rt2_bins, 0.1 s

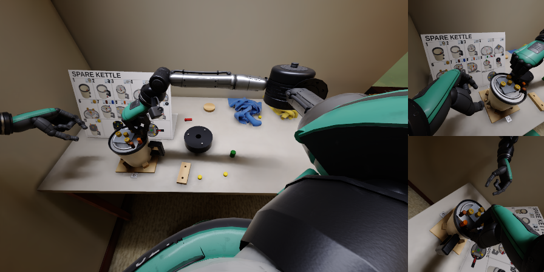R 498 -37 164, 5 1 -100, 38 92 3, 1, tips 15 34 124, 16 55 126, 6 45 62, -10 43 56, -22 42 51. L 572 140 192, -36 -53 -77, -82 57 -1, 20, tips 15 -22 125, 15 -71 125, 6 -43 74, -10 -40 66, -21 -39 60. Base. Head -32 48. Camera 90 -41 566, 52 -35 -77, -53 -85 3

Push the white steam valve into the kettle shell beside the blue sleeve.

0 128 128 128 128 128 128 255 128 129 127 128 127 127 128 128 128 128 128 128 128 128 128 128 128 128 128 128 128 203 128 128 128 128 128 128 128 128 128 128 128 128 128 128 128 128 128 128 128 128
